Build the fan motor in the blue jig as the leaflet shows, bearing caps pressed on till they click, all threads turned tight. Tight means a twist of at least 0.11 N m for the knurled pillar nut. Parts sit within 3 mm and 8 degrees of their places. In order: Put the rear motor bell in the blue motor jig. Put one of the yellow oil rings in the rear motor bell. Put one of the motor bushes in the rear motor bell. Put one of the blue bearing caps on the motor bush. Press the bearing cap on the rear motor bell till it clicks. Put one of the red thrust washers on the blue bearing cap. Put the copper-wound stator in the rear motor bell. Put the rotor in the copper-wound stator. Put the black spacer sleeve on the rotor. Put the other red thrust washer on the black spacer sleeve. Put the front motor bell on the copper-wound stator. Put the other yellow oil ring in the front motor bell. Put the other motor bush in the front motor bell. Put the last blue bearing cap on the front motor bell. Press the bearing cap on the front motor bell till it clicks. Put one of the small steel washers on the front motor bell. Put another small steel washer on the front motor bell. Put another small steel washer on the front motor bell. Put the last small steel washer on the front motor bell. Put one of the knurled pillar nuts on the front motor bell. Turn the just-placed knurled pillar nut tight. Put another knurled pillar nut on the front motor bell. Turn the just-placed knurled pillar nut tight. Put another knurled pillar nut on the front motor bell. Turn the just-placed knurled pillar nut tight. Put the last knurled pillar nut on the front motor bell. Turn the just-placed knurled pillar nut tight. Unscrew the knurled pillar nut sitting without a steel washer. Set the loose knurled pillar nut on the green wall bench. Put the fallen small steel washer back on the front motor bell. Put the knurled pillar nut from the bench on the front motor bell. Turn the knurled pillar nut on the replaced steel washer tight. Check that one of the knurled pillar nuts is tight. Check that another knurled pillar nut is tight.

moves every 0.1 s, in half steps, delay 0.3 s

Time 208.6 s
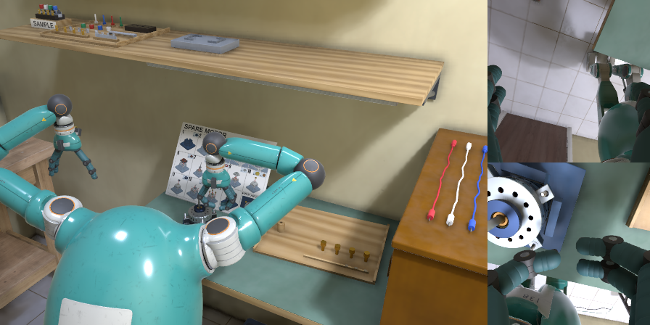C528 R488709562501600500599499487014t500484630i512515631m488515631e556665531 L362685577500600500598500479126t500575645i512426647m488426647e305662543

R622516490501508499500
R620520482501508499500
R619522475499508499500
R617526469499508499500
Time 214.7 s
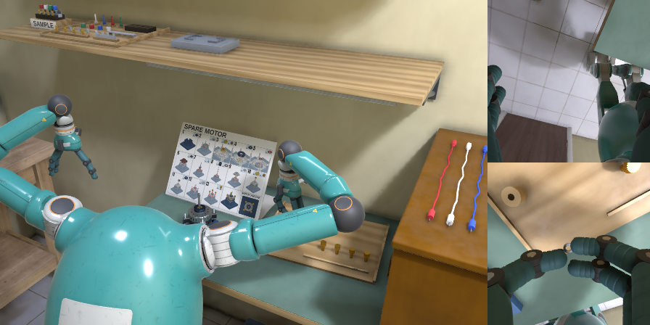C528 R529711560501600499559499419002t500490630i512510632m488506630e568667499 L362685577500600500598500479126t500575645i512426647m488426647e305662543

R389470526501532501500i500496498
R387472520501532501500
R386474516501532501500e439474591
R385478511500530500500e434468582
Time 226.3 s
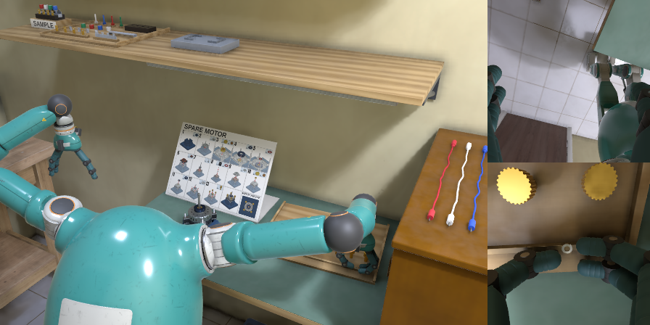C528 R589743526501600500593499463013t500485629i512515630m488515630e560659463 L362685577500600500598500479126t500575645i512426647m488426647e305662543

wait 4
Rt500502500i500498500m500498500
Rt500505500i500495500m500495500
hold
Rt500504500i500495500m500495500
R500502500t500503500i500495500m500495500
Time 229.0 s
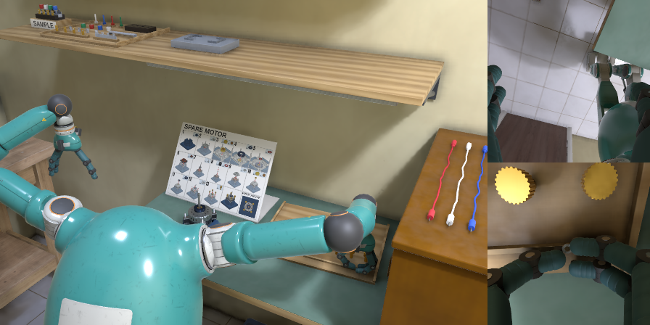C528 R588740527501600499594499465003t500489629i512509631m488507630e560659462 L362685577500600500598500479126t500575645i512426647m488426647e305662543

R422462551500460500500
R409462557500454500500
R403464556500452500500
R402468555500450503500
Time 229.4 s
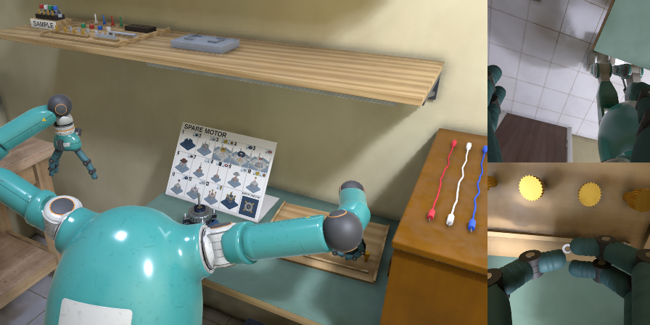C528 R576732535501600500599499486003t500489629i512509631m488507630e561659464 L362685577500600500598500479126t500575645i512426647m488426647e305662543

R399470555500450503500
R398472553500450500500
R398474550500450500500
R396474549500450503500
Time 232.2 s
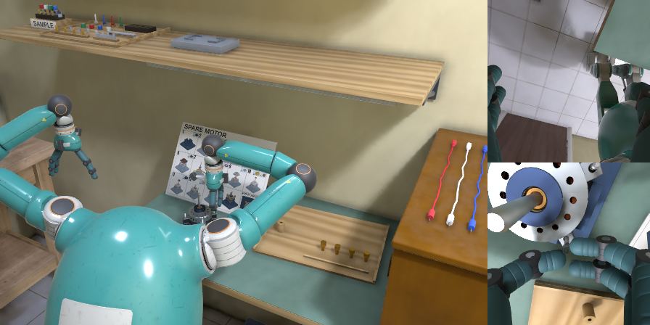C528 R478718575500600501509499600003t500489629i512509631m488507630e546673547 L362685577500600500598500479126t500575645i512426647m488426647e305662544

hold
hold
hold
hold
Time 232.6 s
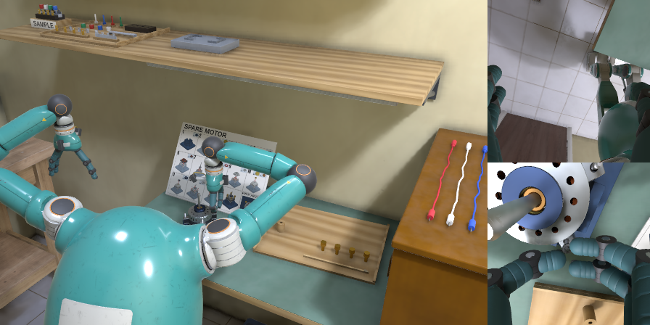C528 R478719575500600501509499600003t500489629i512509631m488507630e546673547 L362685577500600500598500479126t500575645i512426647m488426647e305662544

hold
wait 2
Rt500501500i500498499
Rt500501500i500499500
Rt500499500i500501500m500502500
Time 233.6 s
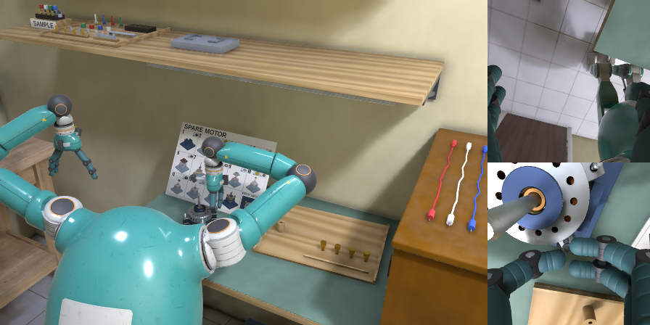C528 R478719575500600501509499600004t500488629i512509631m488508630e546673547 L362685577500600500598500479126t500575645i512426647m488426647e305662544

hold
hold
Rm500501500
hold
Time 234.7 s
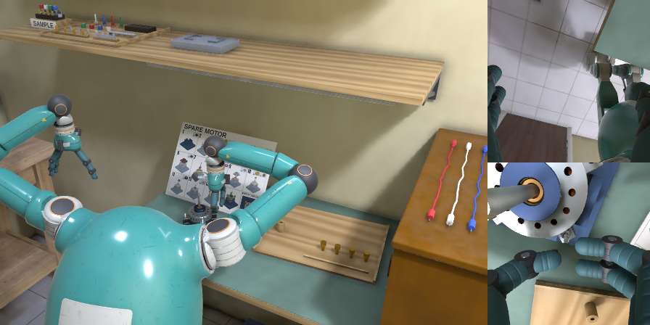C528 R483717574500600501515499599011t500485629i512513630m488513630e549672544 L362685578500600500598500479126t500575645i512426647m488426647e305662544

R613506467500548500500t500501500i500499500m500499500e558488387
R616510465501550499500t500501500m500499500
R616512462501550499500i500499500
R616514459500550500500t500500501i500500501m500500501
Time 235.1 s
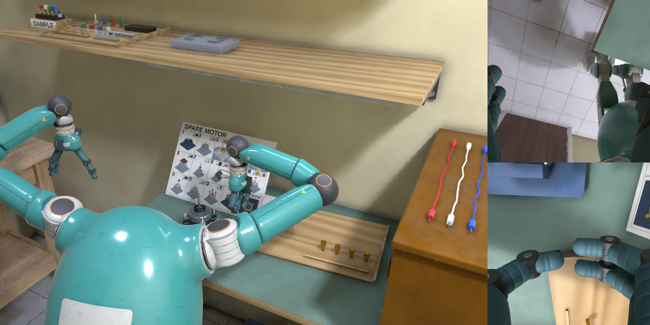C528 R507717567500600501550499587008t500487629i512512630m488512630e562671523 L362685577500600500598500479126t500575645i512426647m488426647e305662544

R615514457500550500500
R612516454499550499500t500499501
R609518454500548497500
R609520451500548497500
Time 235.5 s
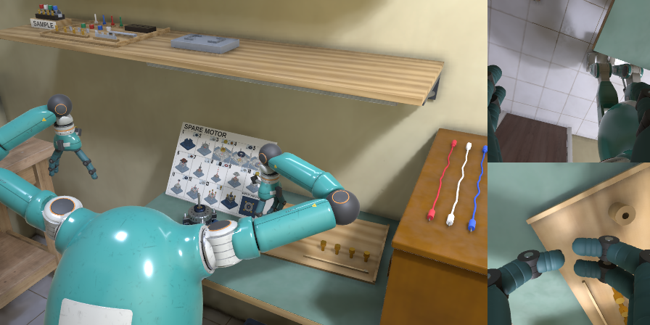C528 R532720558501600501579499562008t500487629i512512631m488512631e568668496 L362685577500600500598500479126t500575645i512426647m488426647e305662544

R609520449499550499500e482482420
R608522447500550500500e482486431
R605524447501548499500e480486441
R605526444500548497500e479484452
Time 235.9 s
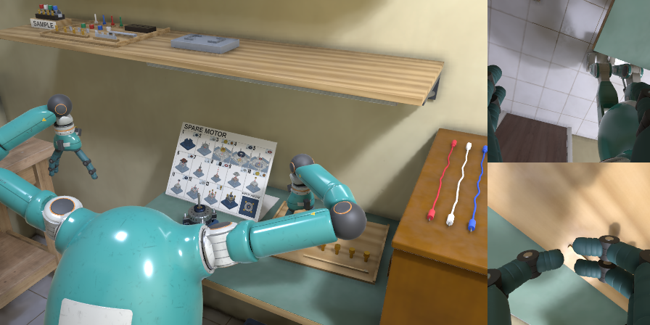C528 R553724549502600500594498533008t500487630i512512631m488512631e565663476 L362685577500600500598500479126t500575645i512426647m488426647e305662544

R601530442500548497500e482488465
R596530442500546497500e486490472
R588530446499542499500e491494481
R574530453499536499500
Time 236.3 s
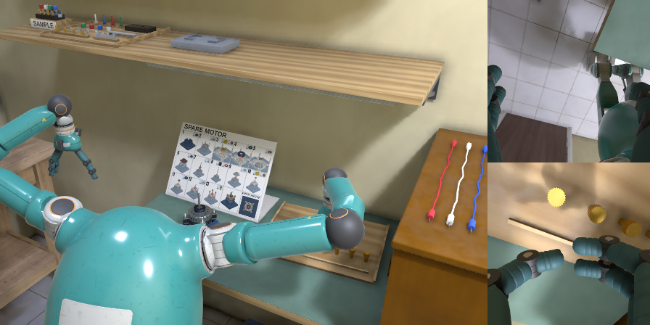C528 R575730537502600500600498497008t500487630i512512631m488512631e561660465 L362685577500600500598500479126t500575645i512426647m488426647e305662544

R559530461500530497500
R541530471500522497500
R528528480500514500500
R515518492500506500500
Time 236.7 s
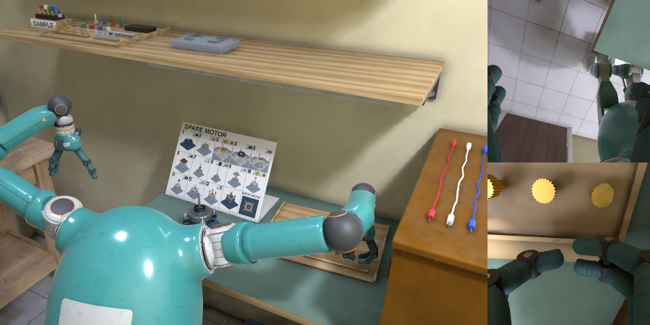C528 R593737526503600499595497467008t500487630i512512631m488512631e560659462 L362685577500600500598500479126t500575645i512426647m488426647e305662544

R506506498
hold
hold
hold
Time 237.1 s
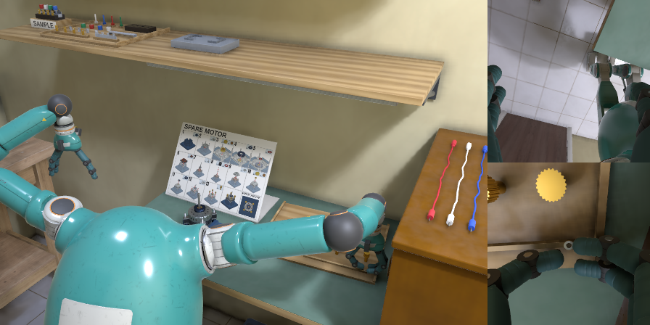C528 R596740524503600499593497463008t500487630i512512631m488512631e560659463 L362685577500600500598500479126t500575645i512426647m488426647e305662544

R499504499
R499510499
R499512499
R500512500
R500512500
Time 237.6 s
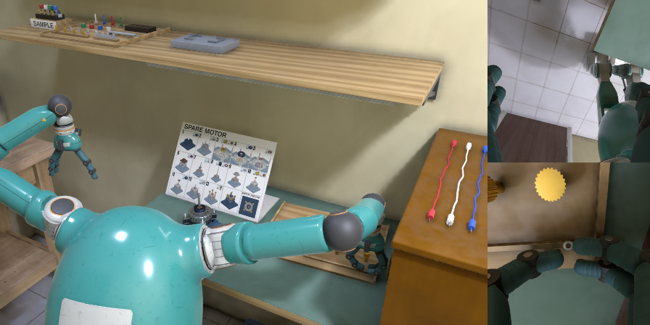C528 R596741524503600499593497463008t500487630i512512631m488512631e560659463 L362685577500600500598500479126t500575645i512426647m488426647e305662544

R500512500
R500500500
Ri500501500
Ri500501500
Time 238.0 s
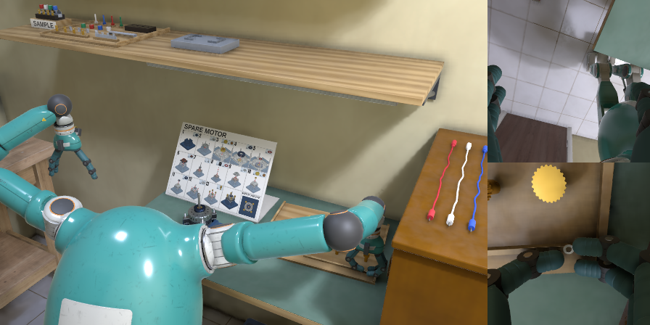C528 R596743524503600499593497463008t500487629i512511630m488512631e560659463 L362685577500600500598500479126t500575645i512426647m488426647e305662544

hold
R500500500
hold
hold
R500498500
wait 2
R500502500
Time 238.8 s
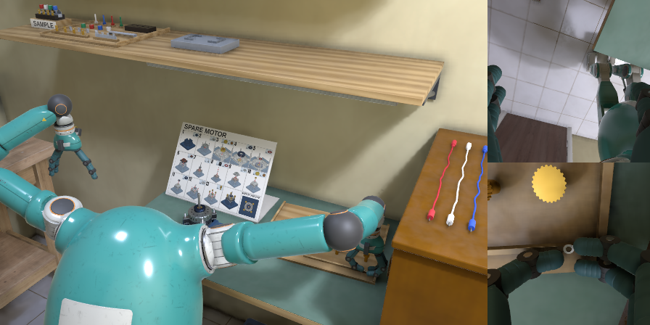C528 R596742524503600499593497463009t500487629i512512631m488512631e560659463 L362685577500600500598500479126t500575645i512426647m488426647e305662544

R500506500
R499506499
R500500500
hold
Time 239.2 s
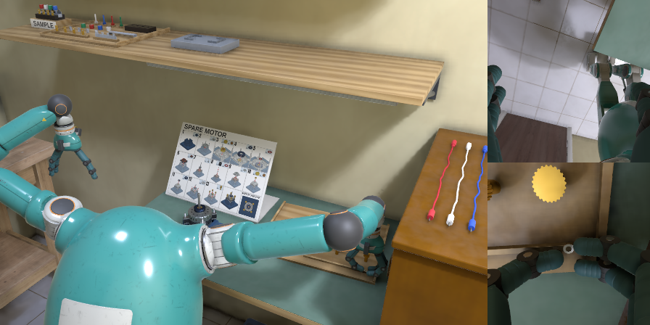C528 R596742524503600499593497463009t500487629i512512631m488512631e560659463 L362685577500600500598500479126t500575645i512426647m488426647e305662544

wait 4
Rt500505500i500495500m500495500
hold
Ri500495500m500495500
Rt500499500i500499500
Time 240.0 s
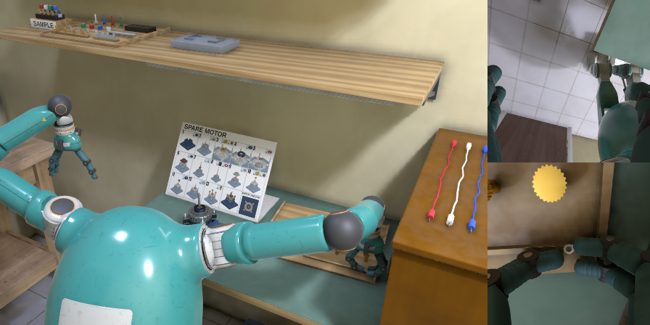C528 R596742524503600499593497463007t500488629i512511631m488511631e560659463 L362685577500600500598500479126t500575645i512426647m488426647e305662544

Rt500501498i500498498m500499499
hold
Rt500503499i500497499
Rt500502499
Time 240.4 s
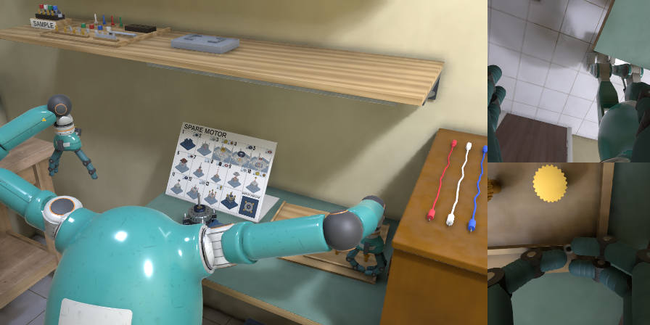C528 R596742524503600499593497463002t500489630i512510631m488507631e560659463 L362685577500600500598500479126t500575645i512426647m488426647e305662544

hold
hold
R491480505500508500500
R478460514500516500500
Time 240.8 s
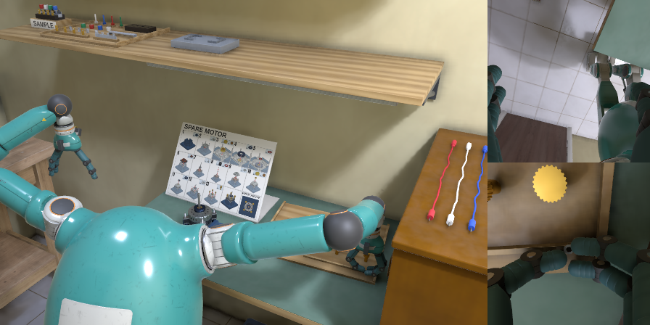C528 R596742524503600499593497463002t500490629i512510631m488507630e560659463 L362685577500600500598500479126t500575645i512426647m488426647e305662544

R460452527500524500500
R447456539500534500500
R430454551500546500500
R416452559500554500500
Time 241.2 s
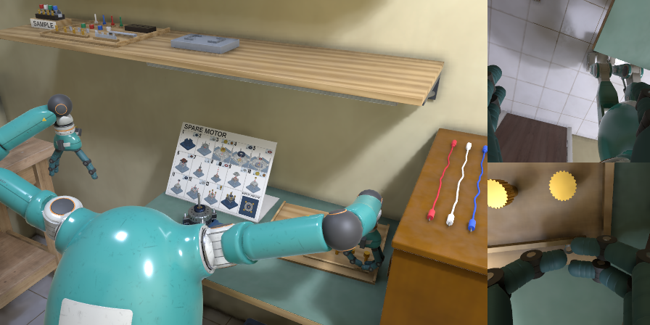C528 R591736527503600499589497454002t500490629i512510632m488507630e559658463 L362685577500600500598500479126t500575645i512426647m488426647e305662544

R409452560500558500500
R406454559501560501500e519516537
R404456558501560501500
R402458558501562501500
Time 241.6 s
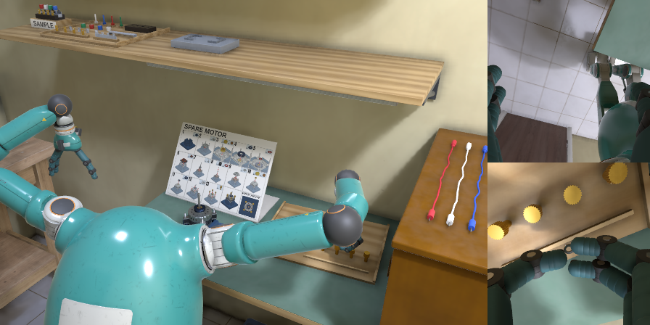C528 R574725539503600497565496424002t500490629i512510632m488507630e561657467 L362685577500600500598500479126t500575645i512426647m488426647e305662544

R400462556500562500500
R396462555500564500500
R398464553501562501500
R396466552501562501500
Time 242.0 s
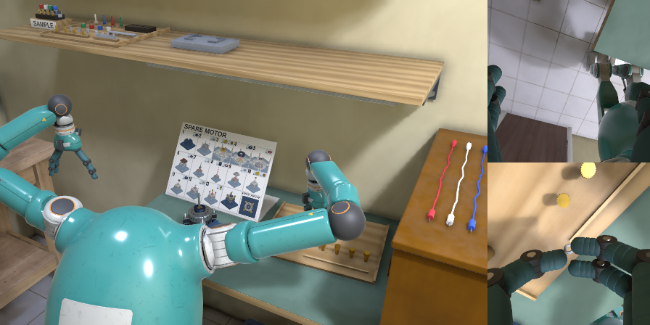C528 R550715552501600497520497402002t500490629i512510632m488507630e566662480 L362685577500600500598500479126t500575645i512426647m488426647e305662544

R394466549500564503500e497526615
R392468547499564501500
R391470546500564500500
R390474544500564500500e462494608
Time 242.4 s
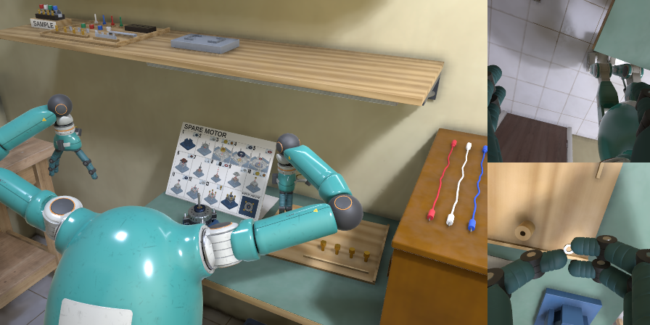C528 R527707563499600497474497403002t500490629i512510632m488507630e568669502 L362685577500600500598500479126t500575645i512426647m488426647e305662544

R388476543501566501500t500502500i500496498e450478600
R388478540501564501500e444466587
R387482538500564500500e437458580
R386486537501566501500e429460576
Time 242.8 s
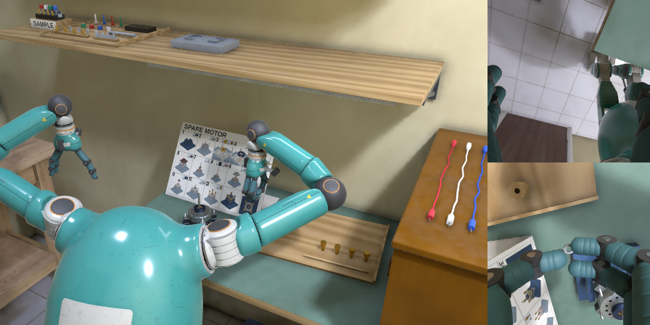C528 R503702572498600498433497426002t500490630i512510632m488507630e560668527 L362685577500600500598500479126t500575645i512426647m488426647e305662544

R383494534501566501500
R386506531501564501500
R393520528501560501500
R409538524501552501500
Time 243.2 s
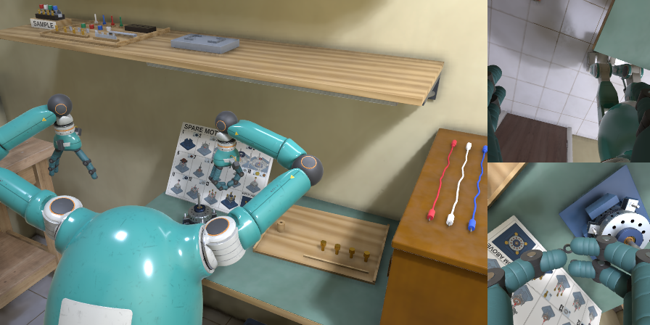C528 R478700580497600498406497465002t500490630i512510631m488507630e545661544 L362685577500600500598500479126t500575645i512426647m488426647e305662544

R441550515503534500500
R471556507501518501500
R491552502
R499544501
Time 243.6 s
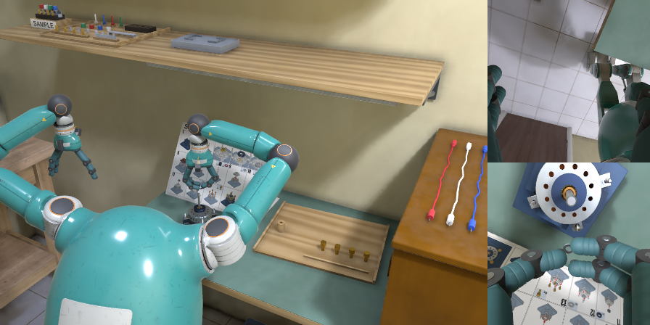C528 R462707584498600500400498496002t500490630i512510631m488507630e531660555 L362685577500600500598500479126t500575645i512426647m488426647e305662544

R500524500
hold
hold
R500502500
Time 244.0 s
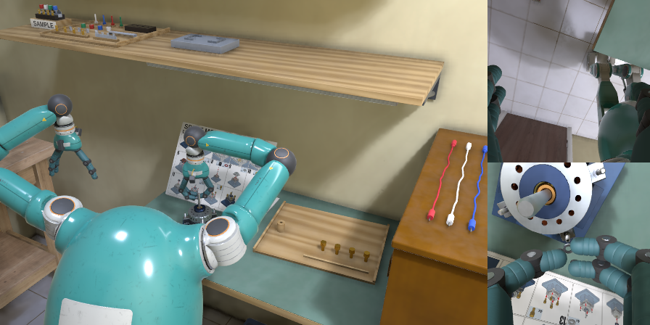C528 R461716584497600500400497499002t500490630i512510631m488507630e531665556 L362685577500600500598500479126t500575645i512426647m488426647e305662544

R500506500
R500510500
R500510500
R499510499
R500510500
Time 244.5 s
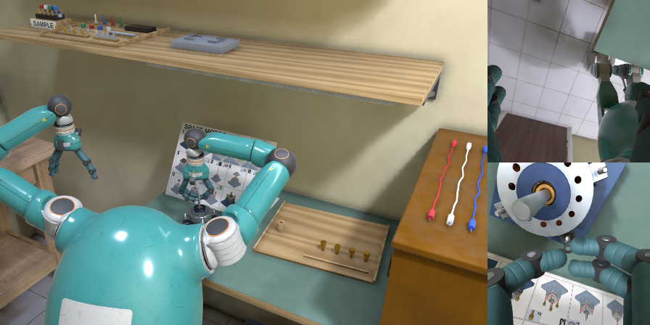C528 R461717584496600500400496498002t500490630i512510631m488507630e531665556 L362685577500600500598500479126t500575645i512426647m488426647e305662543

R500510500
R500506500
R500502500
hold
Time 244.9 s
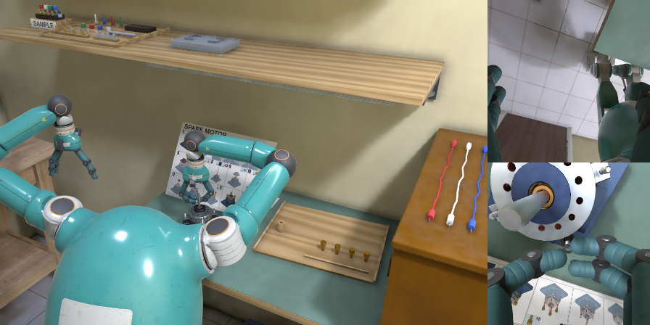C528 R461719584496600500400496498002t500490630i512510631m488507630e531666557 L362685577500600500598500479126t500575645i512426647m488426647e305662543

hold
Rt500501499i500498499
Rt500500499i500499500
Rt500498500i500502500m500502500
Rt500497500i500503500m500503500
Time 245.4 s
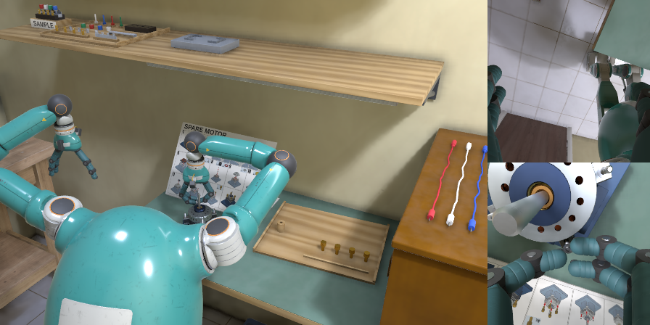C528 R461719584496600500400496498002t500490630i512510631m488507630e531666557 L362685577500600500598500479126t500575645i512426647m488426647e305662543

Rt500495500i500505500m500506500
hold
Ri500502499m500504500
Rt500500499
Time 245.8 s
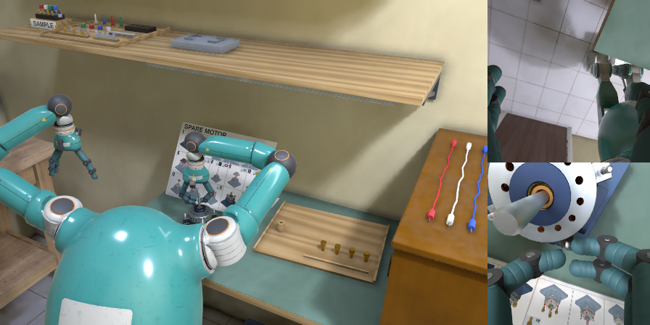C528 R461719584496600500400496498008t500487630i512512632m488510630e531666557 L362685577500600500598500479126t500575645i512426647m488426647e305662543

Rm500501501
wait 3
R500486500
R500474500
R500480500
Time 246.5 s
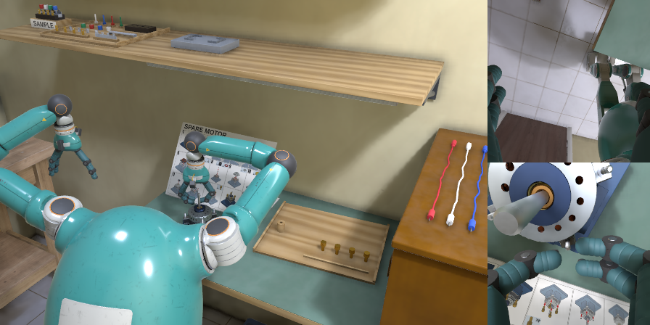C528 R461719584496600500400496498012t500485629i512514631m488514631e531666557 L362685577500600500598500479126t500575645i512426647m488426647e305662543

hold
hold
Rt500500501m500501500
Rt500493507i500507506m500507506
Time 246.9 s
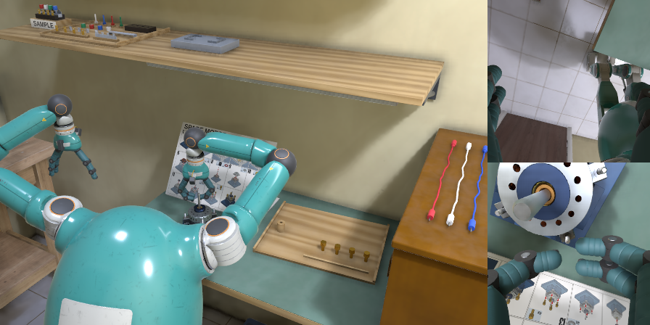C528 R461716584496600500400496498012t500485629i512514631m488514631e531665556 L362685577500600500598500479126t500575645i512426647m488426647e305662543

Rt500476516i500525516m500525516
Rt500459517i500540517m500541517
Rt500454509i500546509m500547509
Rt500463500
Rt500479497i500521497m500521497
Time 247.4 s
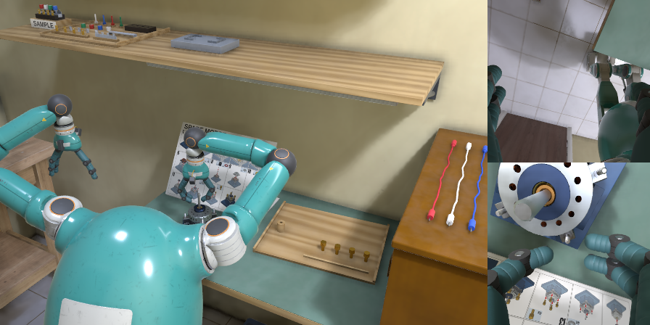C528 R461716584496600500400496498058t500462645i512537646m488537647e531665556 L362685577500600500598500479126t500575645i512426647m488426647e305662543

hold
hold
Ri500502500
R500496500t500505500i500495500m500496500
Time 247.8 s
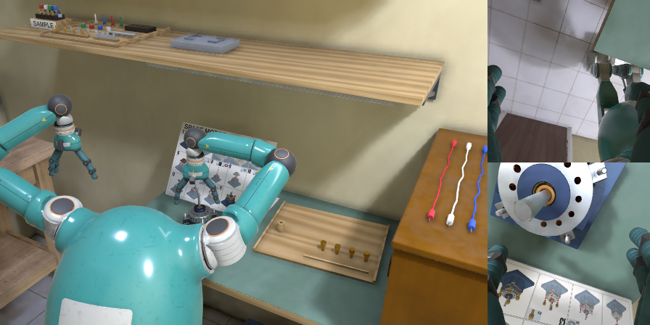C528 R461716584496600500400496498126t500425645i512572647m488573647e531665556 L362685577500600500598500479126t500575645i512426647m488426647e305662543

R504476499t500513500i500487500m500488500
R510450496t500512500m500488500
R529430490500498500500t500510500i500489500m500490500
R551424485500496500500t500507500i500488500m500490500e531452457
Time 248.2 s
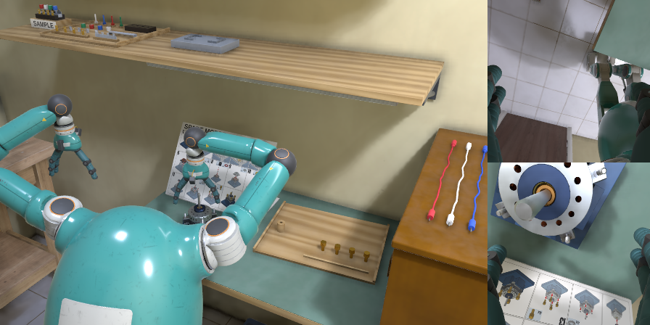C528 R461714584496600500400496498119t500431646i512567647m488568647e531664556 L362685577500600500598500479126t500575645i512426647m488426647e305662543

R576432478500494500500t500505500i500488500m500489500e549452438
R597448470500492500500t500505500i500489500m500489500e567474428
R608468465499492501500t500506500i500488500m500489500
R616484465499492501500t500507500i500488500m500489500
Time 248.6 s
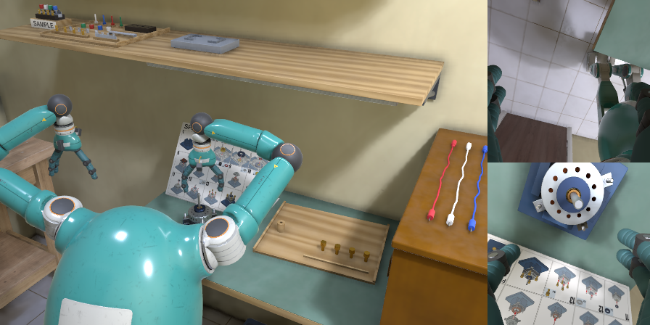C528 R474698580496600500400496495091t500443646i512550647m488552647e538655547 L362685577500600500598500479126t500575645i512426647m488426647e305662544

R616500465499490499500t500508500i500488500m500489500
R617506466499490499500t500509500i500488500m500489500
R617514466499492499500t500509500i500488500m500488500
R616520465500492500500t500509500i500488500m500488500
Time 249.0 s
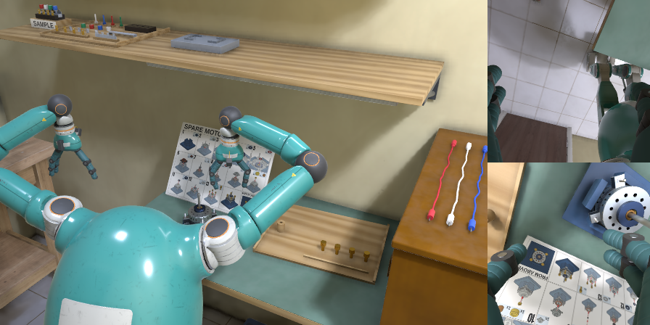C528 R499695573496600500401496488070t500452646i512536647m488539647e554657529 L362685577500600500598500479126t500575645i512426647m488426647e305662543

R613528464500492500500t500510500i500493500m500487500
R611532466499492499500t500512500i500495500m500494500
R611536468499490499500t500512500i500496500m500494500
R608542468499490501500t500513500
